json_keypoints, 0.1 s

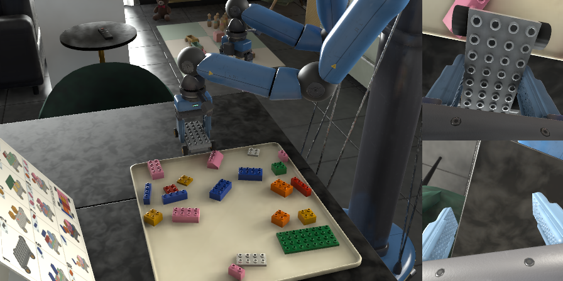R 282 -328 849, 1 -1 -100, -50 87 -1, 94. L 500 -14 821, 0 0 -100, 100 3 0, 62. Base. Camera 747 1131 1542, -21 -82 -53, -97 26 -1
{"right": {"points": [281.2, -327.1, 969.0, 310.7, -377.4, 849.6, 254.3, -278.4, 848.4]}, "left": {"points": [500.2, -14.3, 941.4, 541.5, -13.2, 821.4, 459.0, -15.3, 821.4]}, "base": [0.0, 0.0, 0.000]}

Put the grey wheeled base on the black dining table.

{"right": {"points": [281.1, -327.2, 968.9, 310.7, -377.4, 849.5, 254.2, -278.4, 848.3]}, "left": {"points": [505.1, -72.3, 941.1, 541.4, -71.4, 821.1, 468.7, -72.8, 821.1]}}
